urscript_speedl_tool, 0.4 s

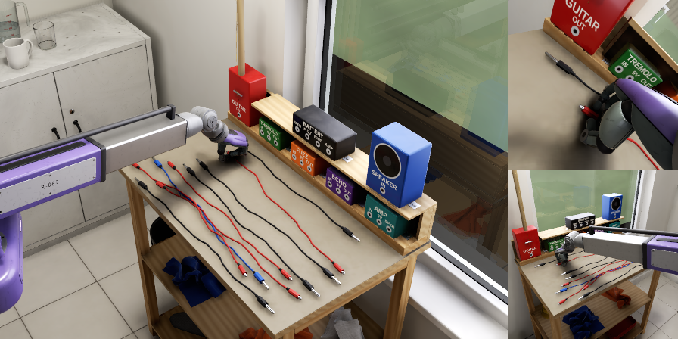R -71 1215 1654, -2 100 3, 82 0 58, 5, tips 18 31 104, 18 65 105, 6 36 87, -8 31 78, -18 32 70. Base. Camera 2053, 0 61 80, 100 0 0

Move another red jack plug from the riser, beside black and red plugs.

speedl(in_tool([-0.001, -0.001, 0.008, 0.00, 0.00, 0.00]), a=5)
rq_move(255)
set_thumb([0.000, 0.012, -0.002])
set_index([0.002, -0.010, -0.002])
set_middle([0.000, 0.000, 0.000])
set_ring([0.000, 0.000, 0.000])
set_little([0.000, 0.000, 0.000])
set_base([0.000, 0.000, 0.000])
